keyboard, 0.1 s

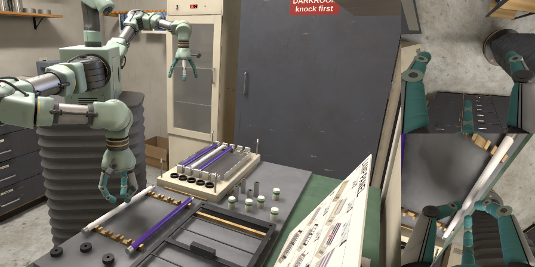R -219 449 798, 0 100 0, -87 0 49, 28, tips 0 -22 147, 19 11 146, -19 11 147. L -87 218 1677, 0 100 0, 10 0 -99, 142, tips 0 82 147, 71 -41 147, -71 -41 147. Base. Camera 1359, 1 30 95, 100 -2 0

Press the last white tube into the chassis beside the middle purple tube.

-
